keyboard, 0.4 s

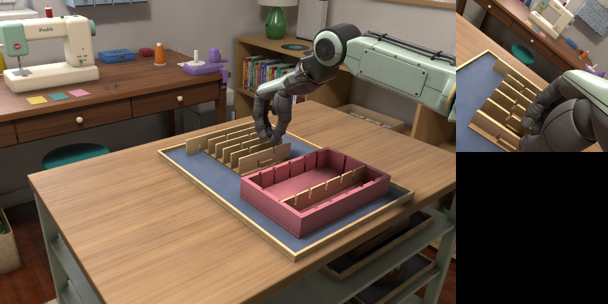R 103 379 863, -4 100 5, -59 -7 80, 9, tips 19 42 149, 31 70 150, 8 71 150, -14 49 79. Base. Camera 1330, 1 44 90, 100 -2 0

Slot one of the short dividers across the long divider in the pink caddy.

> a6 f3 w7
